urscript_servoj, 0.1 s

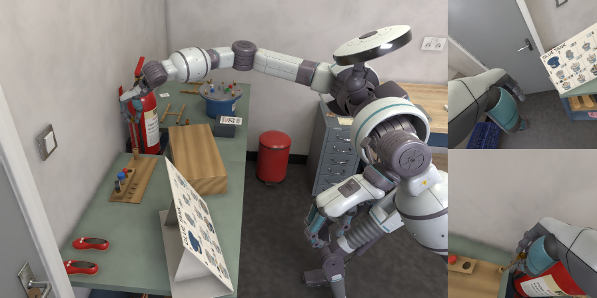R joints 127 33 -97 67 65 -70 62, 1002 -252 226, 0 0 -100, 92 -39 0, 8, tips 21 41 153, 34 74 155, 8 65 153. L joints 7 68 72 127 79 -108 25, 417 594 382, 0 0 -100, -97 -26 0, 40, tips 21 -27 153, 30 -88 155, 6 -88 154. Torso joints 402. Base. Camera 721 1152 1006, -8 -83 -56, -100 7 3
servoj([2.2167, 0.5724, -1.6992, 1.1636, 1.1259, -1.2138, 1.0881]) # right
rq_move(239) # right
set_thumb([0.021, 0.041, 0.153]) # right
set_index([0.034, 0.074, 0.155]) # right
set_middle([0.008, 0.065, 0.153]) # right
servoj([0.1271, 1.1847, 1.2604, 2.2127, 1.3730, -1.8881, 0.4432]) # left
rq_move(169) # left
set_thumb([0.021, -0.027, 0.153]) # left
set_index([0.030, -0.088, 0.155]) # left
set_middle([0.006, -0.088, 0.154]) # left
set_torso([0.402])
set_base([0.000, 0.000, 0.0000])

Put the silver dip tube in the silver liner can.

servoj([2.2496, 0.6471, -1.6874, 1.3161, 1.1180, -1.2807, 1.1426]) # right
rq_move(255) # right
set_thumb([0.023, 0.051, 0.151]) # right
set_index([0.032, 0.066, 0.153]) # right
set_middle([0.008, 0.062, 0.153]) # right
servoj([0.1265, 1.1831, 1.2607, 2.2161, 1.3724, -1.8888, 0.4441]) # left
rq_move(168) # left
set_torso([0.403])
set_base([0.000, 0.000, 0.0002])
